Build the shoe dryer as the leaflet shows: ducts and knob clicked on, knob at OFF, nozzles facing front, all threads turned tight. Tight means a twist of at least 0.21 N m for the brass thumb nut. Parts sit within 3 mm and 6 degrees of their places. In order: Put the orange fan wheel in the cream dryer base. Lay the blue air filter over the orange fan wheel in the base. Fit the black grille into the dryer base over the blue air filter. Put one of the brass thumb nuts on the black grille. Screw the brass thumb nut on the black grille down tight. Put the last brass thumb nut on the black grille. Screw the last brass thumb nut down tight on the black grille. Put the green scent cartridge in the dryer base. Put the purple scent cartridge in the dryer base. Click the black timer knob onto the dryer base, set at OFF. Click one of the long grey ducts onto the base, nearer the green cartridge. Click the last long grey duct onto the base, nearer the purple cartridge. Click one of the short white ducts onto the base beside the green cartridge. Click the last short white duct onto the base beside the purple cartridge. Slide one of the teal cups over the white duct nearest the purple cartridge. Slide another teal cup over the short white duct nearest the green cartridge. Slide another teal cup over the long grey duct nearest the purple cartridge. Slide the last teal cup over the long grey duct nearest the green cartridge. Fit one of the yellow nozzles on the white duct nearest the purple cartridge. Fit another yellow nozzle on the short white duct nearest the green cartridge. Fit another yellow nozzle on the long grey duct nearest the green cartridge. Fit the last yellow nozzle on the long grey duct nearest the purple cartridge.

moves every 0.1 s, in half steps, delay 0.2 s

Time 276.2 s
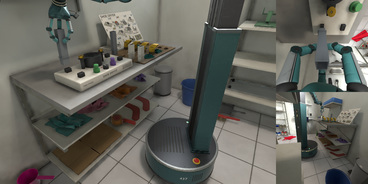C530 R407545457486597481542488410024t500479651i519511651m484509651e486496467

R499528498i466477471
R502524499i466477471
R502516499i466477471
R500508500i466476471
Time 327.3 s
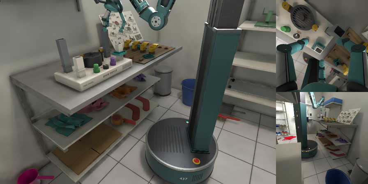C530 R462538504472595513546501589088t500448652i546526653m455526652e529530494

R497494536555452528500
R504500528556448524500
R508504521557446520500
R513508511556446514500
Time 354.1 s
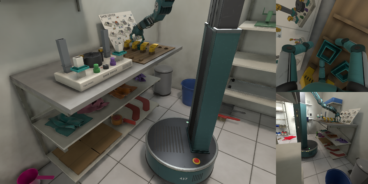C530 R493591617474593525569536437074t500464650i544525652m457525652e540516535

R496432501502498501500t500506499i483490497m518490496
R496416499506494500500t500493502i503502501m499501501
R497402490511486489500i507504502
R502402477520476474500
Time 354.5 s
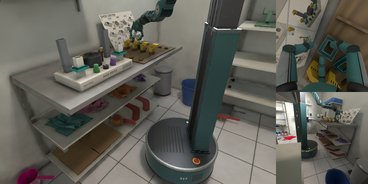C530 R492580618473593526569537438049t500467650i529517650m472516650e541519531

R506420467528466459500
R506446461534458451500
R501464460536452449500
R495472460536450449500
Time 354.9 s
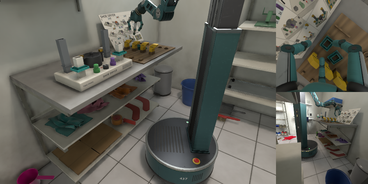C530 R493562613487592537587529459068t500458652i537521652m463521653e541523525

R489474461536448449500
R483474461534448451500
R472472460533448454500
R465468456533446456500
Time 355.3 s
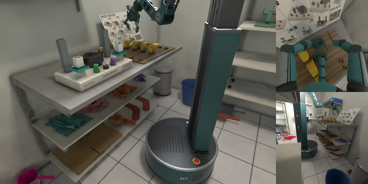C530 R493555605502580560600498499068t500458652i537521652m463521653e540527516

R461466455533444456500
R458466453533444456500
R451466449534444457500
R443464445535442461500
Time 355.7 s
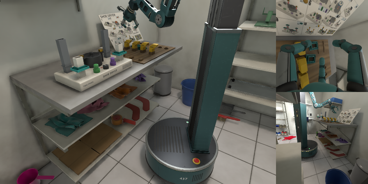C530 R485548596498562578586461533068t500458652i537521652m463521653e539530509

R438464440535440461500
R435464437535440461500
R431464430536440463500
R427466423536440465500
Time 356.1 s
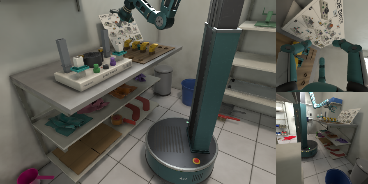C530 R472539584477543587551429549068t500458652i537521652m463521653e538531503

R423470417537440467500
R424470413537438467500
R425472407537438469500
R425474400537438469500
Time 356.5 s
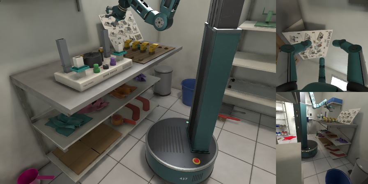C530 R455532567448530580509409540068t500458652i537521652m463521653e535532498

R428478395538438471500
R429480393538438471500
R433482392540438470500
R436484389540436472500
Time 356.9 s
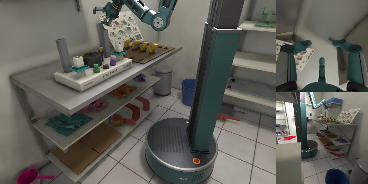C530 R439527544422525557475404509068t500458652i537521652m463521653e532531494

R444488387543438474500
R448490388543440474500
R452492387544440473500
R455494390544440473500
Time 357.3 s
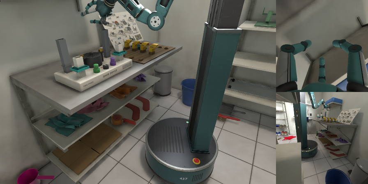C530 R426524520408530526462415465068t500458652i537521652m463521653e525530489

R461498395547440475500
R467500401549442474500
R473500408549444474500
R474498414551446476500
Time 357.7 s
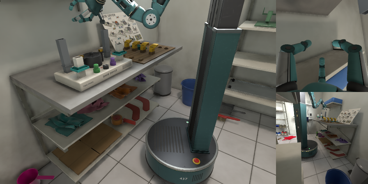C530 R417523495411545498472441424068t500458652i537521652m463521653e517526484

R476500420553448475500
R477500425555450474500
R480498435555450474500
R482496443557452474500
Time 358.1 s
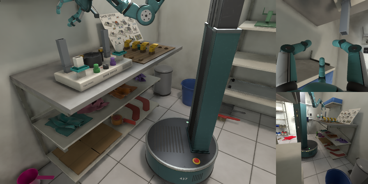C530 R411524477425564487499479402068t500458652i537521652m463521653e509521477

R485494452559456473500
R486492462559458471500
R486494471560460471500
R487500477560462471500
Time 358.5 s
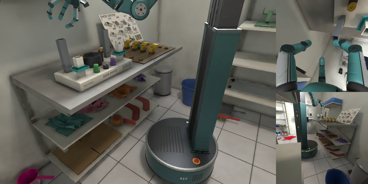C530 R408523466443582496533518407068t500458652i537521652m463521653e502514468

R489524482553468473500
R491548488542476478500
R495560495524486489500
R499556498510494497500
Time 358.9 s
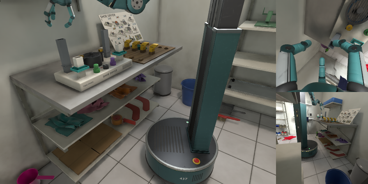C530 R406525462459590517558540429068t500458652i537521652m463521653e497507461

R502534501502498499500
R500512500
hold
R500500500
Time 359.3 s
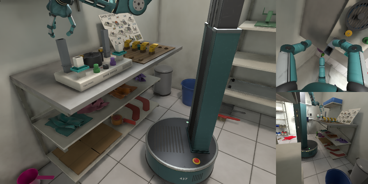C530 R406536461463589525565544439068t500458652i537521652m463521653e498508460

R505498503t500497500i502501500m498501500
R526490520497496497500t500496500i504502500m496502500
R552478538493494491500
R580472551493492489500t500498500
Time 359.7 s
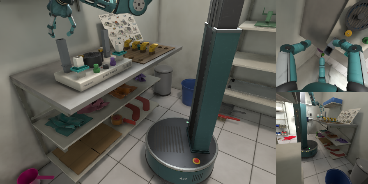C530 R406535462463590524566544439071t500456652i538522652m462522653e499508460

R600470555495490489500
R614476552495492489500
R620480546495494491500
R618486538497494490500
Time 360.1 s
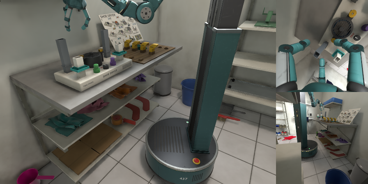C530 R425530472467593518572537441076t500453652i540523652m460523653e507518467

R607494535498494492500
R577516524498496494500
R543534513498500494500
R518528505
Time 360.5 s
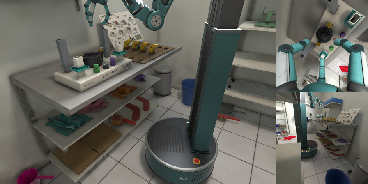C530 R448528480471595514576532444077t500453652i540523652m460523653e520527473

hold
hold
hold
hold
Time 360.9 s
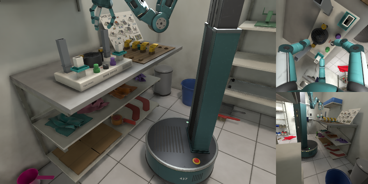C530 R452532481473595513577530443077t500453652i540523652m460523653e526530475

B500500494
B500500484
B500500471
R499500502 B500500461
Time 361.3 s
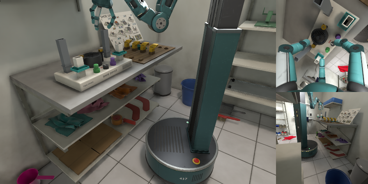C530 R452532482473595514576530443077t500453652i540523652m460523653e526530475

B500500451
B500500442
R501500502 B500500434
B500500428
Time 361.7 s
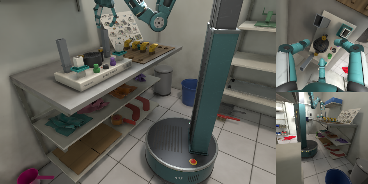C530 R453532498475595517569530434077t500453652i540523652m460523653e525530481

R501500502 B500500424
B500500421
B500500421
B500500421
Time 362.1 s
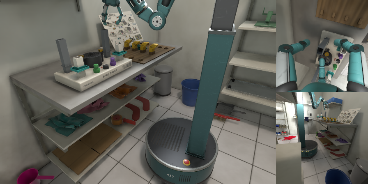C530 R460532525479595522553530420077t500453652i540523652m460523653e527530492

B500500424
B500500429
B500500435
B500500442
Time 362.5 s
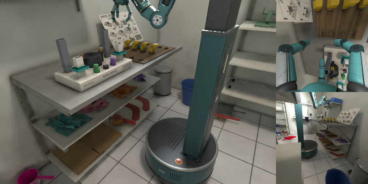C530 R473532551485595526533530410077t500453652i540523652m460523653e531530503

B500500451
B500500462
R499500497 B500500473
B500500485
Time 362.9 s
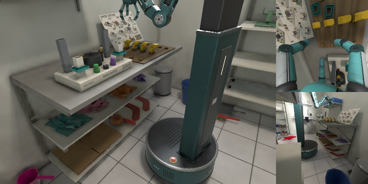C530 R485532566489595528519530406077t500453652i540523652m460523653e535530511

R497500498
hold
hold
hold
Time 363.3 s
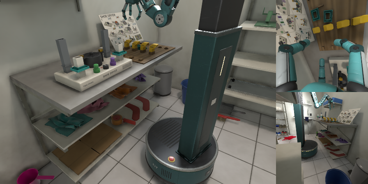C530 R489532570490595529514530406077t500453652i540523652m460523653e537530513

hold
R502488513498498499500
R505484528495496497500
R508516551490492497500
R511556570487488495500
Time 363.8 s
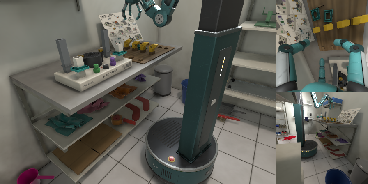C530 R489531571490595528515529406077t500453652i540523652m460523653e536529514

R513578583485488494500
R513584586485486494500
R513588586485486494500
R512588588487486495500
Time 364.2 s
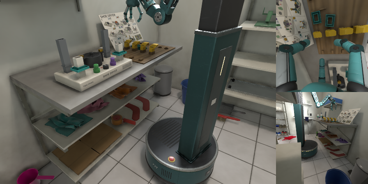C530 R491540584493598519523520405077t500453652i540523652m460523653e538528521

R512590588487486495500
R513592583488488493500
R510598568491490495500
R508600551495492497500
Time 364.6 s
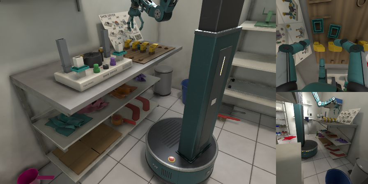C530 R494559602497600506533507406077t500453652i540523652m460523653e539524532

R504590530497494498500
R502572513
R501542503
R500516500
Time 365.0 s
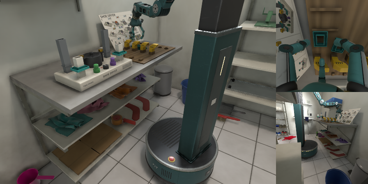C530 R496579614500600499539499408077t500453652i540523652m460523653e537518541

hold
hold
R497518505
R495538509500502500500
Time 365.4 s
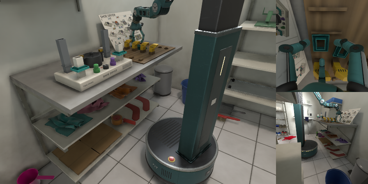C530 R496585614500600500539500408077t500453652i540523652m460523653e537517542

R496542507
R497534501
R500518500
R500506500
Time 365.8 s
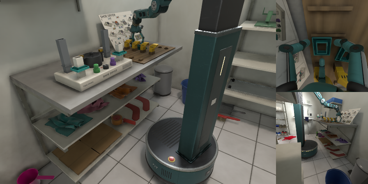C530 R495591615500600500538500408077t500453652i540523652m460523653e535514545

hold
hold
hold
hold
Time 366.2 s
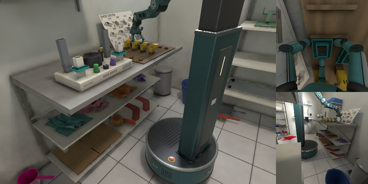C530 R495593615500600500538500408077t500453652i540523652m460523653e535513546

hold
hold
R500502500
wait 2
Rt500503500i498499500m502499500
Rt500505500i496498500m504497500
Rt500505500
Rt500505500i496498500m504497500
Rt500505500i496498500m504497500
Rt500501500i499500500m504497500
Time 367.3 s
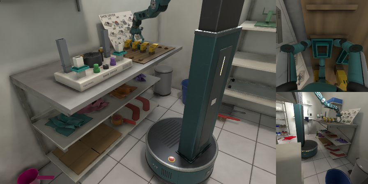C530 R495593615500600500538500408072t500457652i539522652m461522653e535513546

Rt500499500m505497500
Rt500504499i496498499m504498499
Rt500509498i490494498m508495498
Rt500513497i485491496m512493496
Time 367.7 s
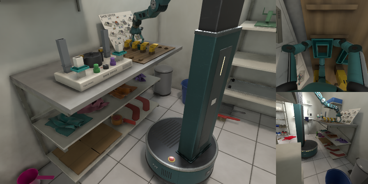C530 R495593615500600500538500408067t500459653i538522652m465520653e535513546

Rt500512497i485491496m512493496
Rm512493497
Ri486491497
Ri486491497
hold
R502496501
R502478501
R501452503i486491496
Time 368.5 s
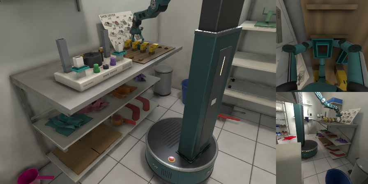C530 R495593615500600500538500408063t500461652i536521652m467519652e534513546

R500426500i486490496
R498408495i486490496m511494497
R489396475500500500500i486490496
R479392456i487490496
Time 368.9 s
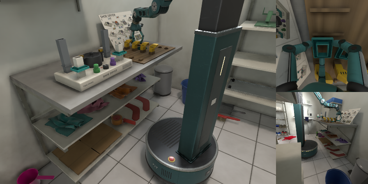C530 R495584616500600500538500408062t500461652i536521652m467519652e536516543

R468408427501500498500i487490496
R456428404503498499500i487490496
R450446389503498499500i487490496
R448456385i487489496
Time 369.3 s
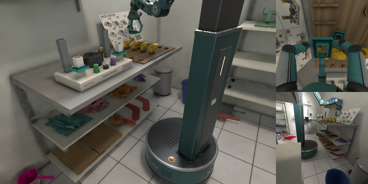C530 R491563607499600502538502408062t500461652i536521652m467519652e536520537

R447462383502500501500i487489496
R447464383i487489496
R447464383503498499500i487489496
R447462383503498499500i487489496
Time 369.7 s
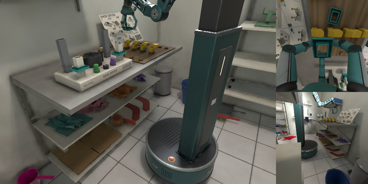C530 R482553586499600504539504408062t500461652i536521652m467519652e533525525

R447462383502498501500i487489496
R448462385502500501500i487489496
R448462385503500499500i487489496
R448460385503498499500i487488496
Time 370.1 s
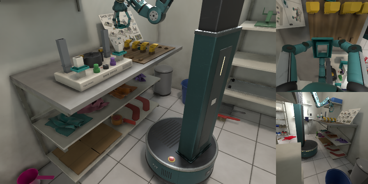C530 R470544558498600508540508409062t500461652i536521652m467519652e527525514

R447460383502498501500i487488496
R449464384502498501500i487488496m510494497
R453478393502500501500i487488496
R460496408502500501500i487488496
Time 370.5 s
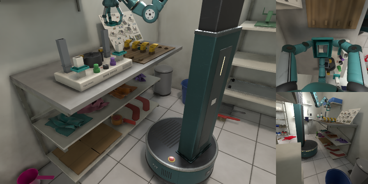C530 R459536533497599510541510409062t500461652i536521652m467519652e518522503

R476522445i487488496
R490540481t500512497i487488496
R500532500i487488496m510494498
Ri487488496
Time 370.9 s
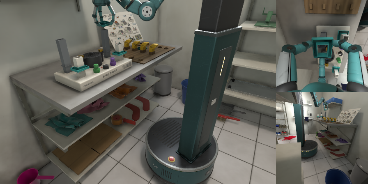C530 R450535514497599512541512410062t500461652i536521652m467519652e513518494

Ri487488496
Ri487487496
Ri487487496m510494497
Ri487487496
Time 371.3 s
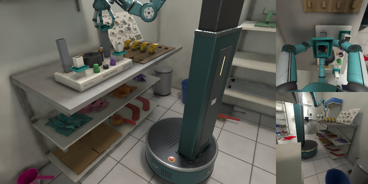C530 R450539514497599512541512410062t500461652i536521652m467519652e515520494

R501502503i487487496
R500504504500502500500i487487496m509494498
R500506504500504500500i487487496
R499508502i487487496
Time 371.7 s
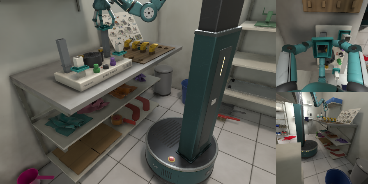C530 R450539514497599512541512410062t500461652i536521652m467519652e515520494

R499508502i487487496
R499504506i487487496
R500502509498500499500i487487496
R500506509493500496500i487487496
